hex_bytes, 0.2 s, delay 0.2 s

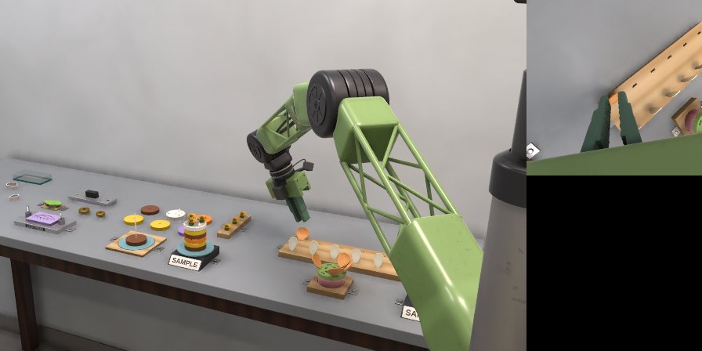R 122 633 1483, 41 91 -1, 67 -31 -68, 14. Base. Camera 695, 1 32 95, 100 -2 0

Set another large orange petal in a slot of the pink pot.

7FF7F380E7585D0BE1DCB800800800
